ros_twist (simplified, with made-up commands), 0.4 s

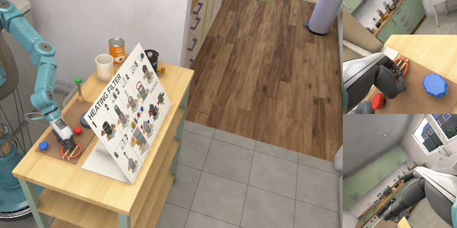R 415 -378 526, 66 75 -6, 75 -65 14, 96, tips 15 -12 123, 21 106 124, 4 106 125. L 628 -27 14, 0 0 -100, -100 5 0, 0, tips 18 -36 106, 19 -52 108, 7 -44 71. Base. Camera 1403 -599 1126, -33 63 -70, 84 53 8

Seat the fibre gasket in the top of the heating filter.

right_twist: {linear: {x: 0.000, y: 0.000, z: 0.000}, angular: {x: 0.00, y: 0.00, z: 0.00}}
right_gripper: {position: 0.096}
right_thumb: {thumb_x: 0.000, thumb_y: 0.000, thumb_z: 0.000}
right_index: {index_x: 0.000, index_y: 0.000, index_z: 0.000}
right_middle: {middle_x: 0.000, middle_y: 0.000, middle_z: 0.000}
left_twist: {linear: {x: -0.007, y: 0.016, z: 0.053}, angular: {x: 0.00, y: 0.01, z: 0.04}}
left_gripper: {position: 0.000}
left_thumb: {thumb_x: 0.000, thumb_y: 0.000, thumb_z: 0.000}
left_index: {index_x: 0.000, index_y: 0.000, index_z: 0.000}
left_middle: {middle_x: 0.000, middle_y: 0.000, middle_z: -0.003}
cmd_vel: {linear: {x: 0.000, y: 0.000}, angular: {z: 0.000}}
